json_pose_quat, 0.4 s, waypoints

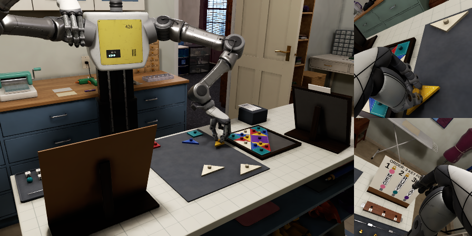R 532 -239 1318, 0 0 -100, 100 0 0, 104, tips 9 -10 133, 25 112 135, 7 113 135, -11 113 131. L 563 328 864, 0 0 -100, -71 -70 0, 6, tips 17 -39 135, 26 -61 136, 7 -61 135, -11 -44 66. Base. Camera 1603 -327 1423, -86 37 -35, 39 92 0
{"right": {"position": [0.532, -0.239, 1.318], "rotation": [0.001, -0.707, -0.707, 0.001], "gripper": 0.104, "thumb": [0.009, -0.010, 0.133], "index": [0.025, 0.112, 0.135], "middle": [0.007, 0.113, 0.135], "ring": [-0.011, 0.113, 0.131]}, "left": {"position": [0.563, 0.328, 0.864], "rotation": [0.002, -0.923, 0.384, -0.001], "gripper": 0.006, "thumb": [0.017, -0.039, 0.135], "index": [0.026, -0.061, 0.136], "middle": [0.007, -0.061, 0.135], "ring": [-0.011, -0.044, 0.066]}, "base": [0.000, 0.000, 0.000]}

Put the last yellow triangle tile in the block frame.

{"right": {"position": [0.531, -0.239, 1.318], "rotation": [0.001, -0.707, -0.707, 0.000]}, "left": {"position": [0.578, 0.394, 0.888], "rotation": [0.002, -0.923, 0.384, 0.000], "gripper": 0.000, "thumb": [0.018, -0.048, 0.132], "index": [0.025, -0.056, 0.134], "middle": [0.007, -0.059, 0.134], "ring": [-0.011, -0.045, 0.062]}}
